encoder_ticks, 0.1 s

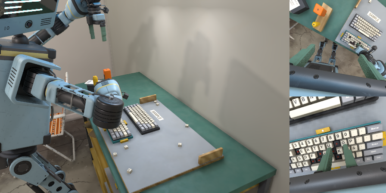R joints 76 71 -78 137 62 -85 85, 339 -296 920, 16 -4 -99, -30 -95 -1, 28. L joints 135 -7 -73 57 -71 115 -107, 426 -70 1316, 0 0 -100, 0 -100 0, 110. Torso joints 478. Base. Camera -163 -1144 1516, 58 70 -43, 75 -66 -5
2918,2853,1162,3611,2755,1085,3012,28,3587,1969,1217,2697,1238,3358,828,110,478,0,0,2048

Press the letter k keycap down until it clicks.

2915,2850,1172,3612,2763,1113,3015,28,3587,1969,1217,2697,1238,3358,828,110,478,0,0,2048
